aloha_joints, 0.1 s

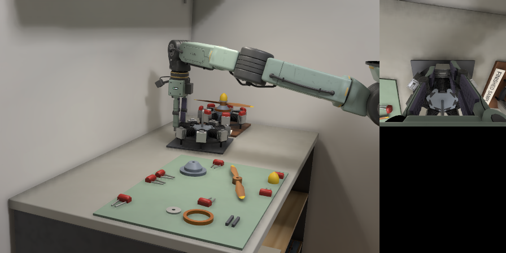R joints -13 102 100 51 74 91 -44, 882 -149 74, -1 0 -100, 12 -99 0, 31. Torso joints 619. Base. Camera 260 1296 442, 36 -90 -24, -92 -38 5
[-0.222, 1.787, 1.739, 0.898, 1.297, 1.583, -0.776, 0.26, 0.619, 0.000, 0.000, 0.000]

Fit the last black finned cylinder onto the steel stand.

[-0.224, 1.781, 1.742, 0.904, 1.300, 1.575, -0.779, 0.16, 0.619, 0.000, 0.000, 0.000]
